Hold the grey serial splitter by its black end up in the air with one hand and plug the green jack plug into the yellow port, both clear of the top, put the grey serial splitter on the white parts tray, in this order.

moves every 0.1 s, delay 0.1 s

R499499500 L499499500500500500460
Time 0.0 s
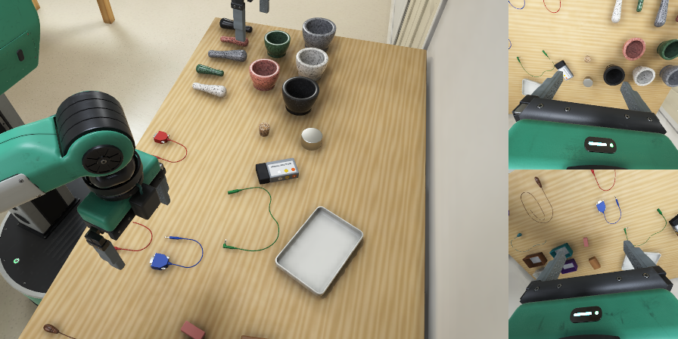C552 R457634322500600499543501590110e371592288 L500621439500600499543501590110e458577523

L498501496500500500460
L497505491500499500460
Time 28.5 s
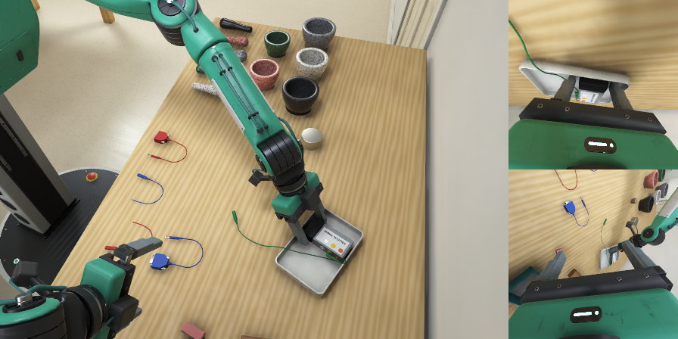C552 R457651311530573562533431565110e347618278 L533694353540586467564500577063e459614442

L495470505
L492459508e509467514
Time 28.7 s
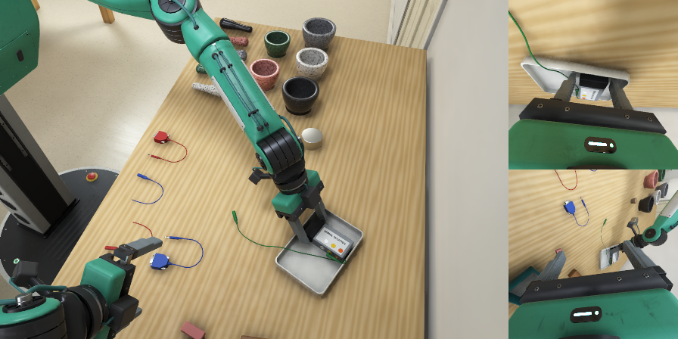C552 R457651311530573562533431565110e347618278 L533690353540586467564500577063e461610445

L487454511e508459519
L483456513500500500540
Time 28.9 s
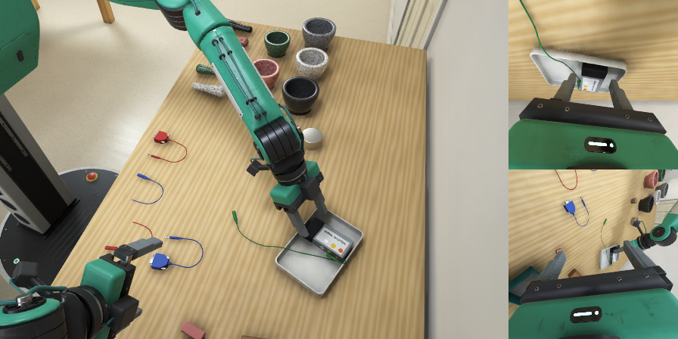C552 R457651311530573562533431565110e347619278 L532684354540586467564500577063e462605447

L485466512500500500540
L490480509500500500540
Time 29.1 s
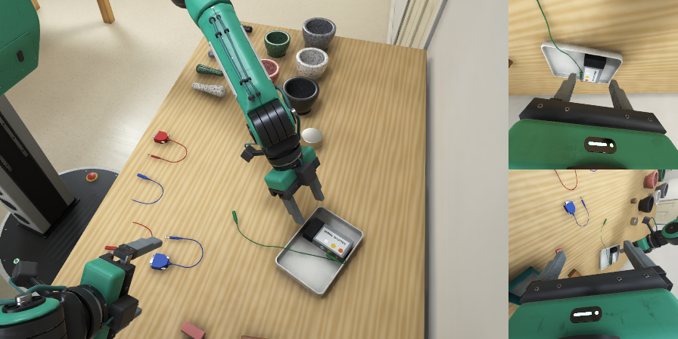C552 R457650311530573562532431565110e347619278 L528672357540585467564500577080e464593454

L495491505500500501520
L498496502
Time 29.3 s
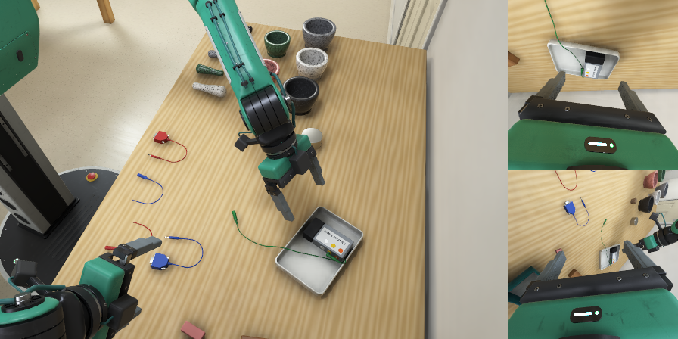C552 R457651311530573562532431565110e347619278 L526669358540585467564500577110e464591456

hold
hold
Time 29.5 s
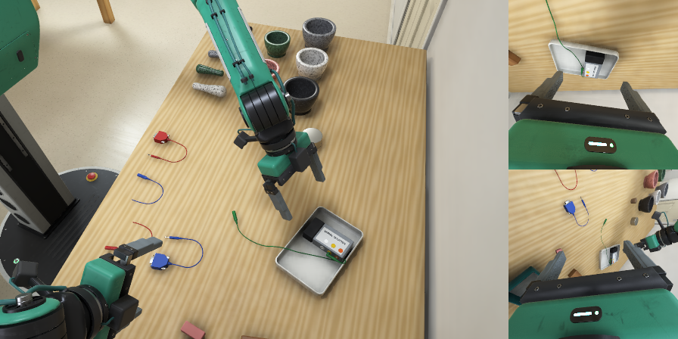C552 R457651311530573562533431565110e347619278 L526669358539586467564500577110e464591456

hold
hold
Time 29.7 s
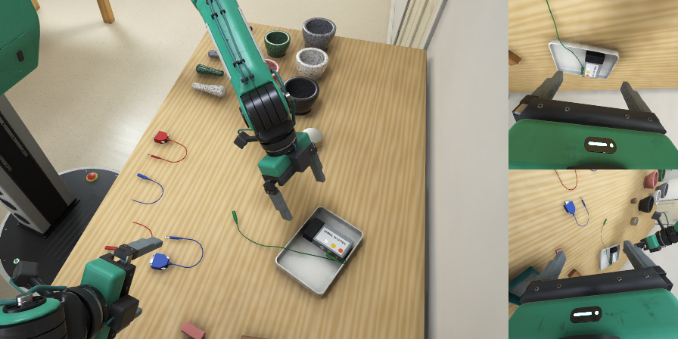C552 R457651311530573562532431565110e347619278 L526669358539586467564500577110e464591456

hold
hold
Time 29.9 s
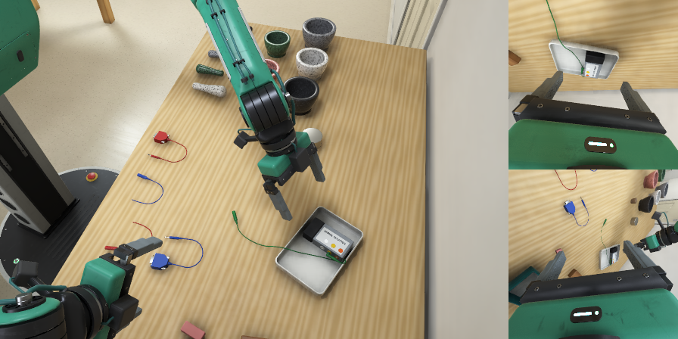C552 R457651311530573562532431565110e347619278 L526669358539586467564500577110e464591456

hold
hold
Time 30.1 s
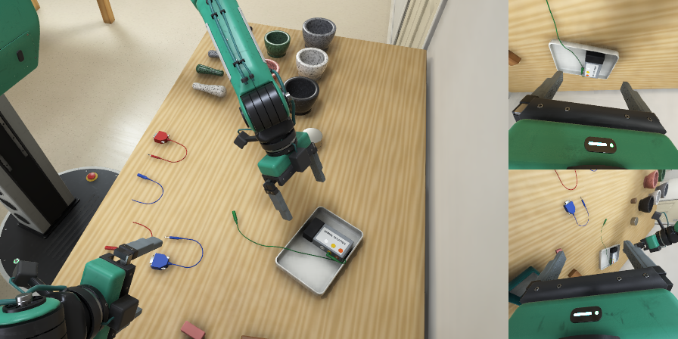C552 R457651311530573562533431565110e347619278 L526669358539586467564500577110e464591456

hold
hold
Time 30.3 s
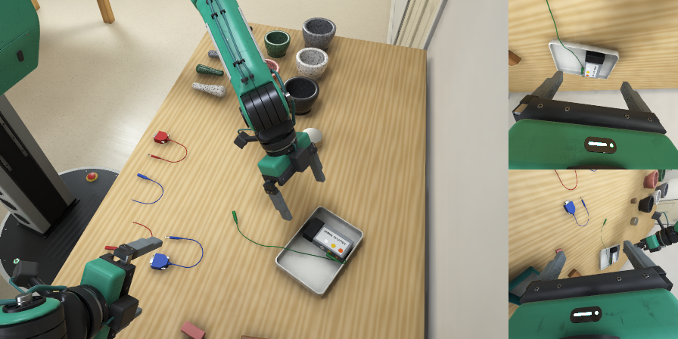C552 R457651311530573562533431565110e347619278 L526669358539586467564500577110e464591456

done
